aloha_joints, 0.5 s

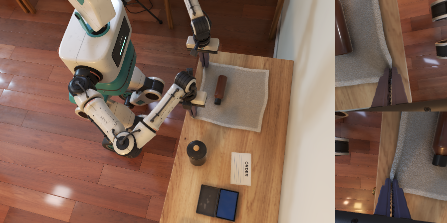R joints 90 43 -77 101 90 -101 153, 473 -198 18, 6 -1 -100, 100 -7 6, 4. L joints 120 15 -117 88 118 -73 149, 487 52 18, 6 -1 -100, -100 7 -6, 4. Torso joints 178. Base. Camera 628 -718 1207, -20 39 -90, 97 20 -13
[2.093, 0.257, -2.047, 1.531, 2.059, -1.269, 2.593, 0.03, 1.579, 0.745, -1.346, 1.771, 1.569, -1.770, 2.663, 0.03, 0.178, 0.000, 0.000, 0.000]

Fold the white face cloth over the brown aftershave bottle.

[2.148, 0.284, -2.013, 1.590, 2.087, -1.310, 2.626, 0.00, 1.649, 0.771, -1.357, 1.852, 1.651, -1.794, 2.733, 0.00, 0.178, 0.000, 0.000, 0.000]
